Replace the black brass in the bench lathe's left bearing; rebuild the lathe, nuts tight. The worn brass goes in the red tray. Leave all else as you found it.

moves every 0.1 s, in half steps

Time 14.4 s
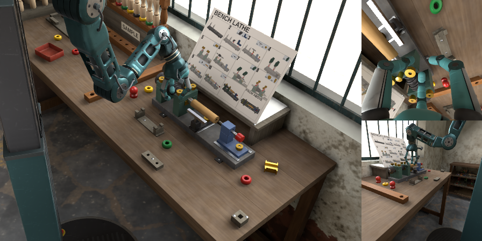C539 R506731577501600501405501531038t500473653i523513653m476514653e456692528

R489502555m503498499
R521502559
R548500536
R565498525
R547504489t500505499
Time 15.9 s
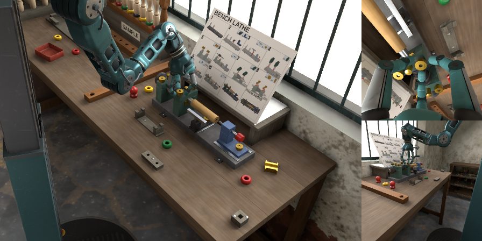C539 R514731583500600500405500532036t500473653i523513653m478513652e461688536

R520506461
R481498449
R450496456
R438500486
R453500526m512493497
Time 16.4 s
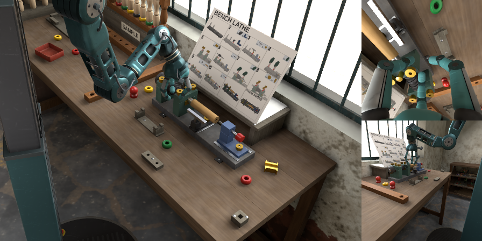C539 R507730577501600501405501531038t500473653i523513653m476514653e457692528

R488502553m504498499
R523504558m501500500
R548500536
R565496525m499501500
R544504486t500506498
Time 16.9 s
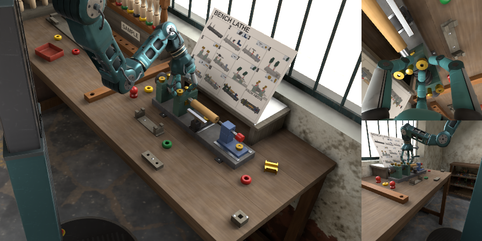C539 R515731583500600500405500532037t500472653i523513653m478513653e462688536

R516502454t500502499
R478498446
R451496458
R441500490m511494497
R453500524m512493496
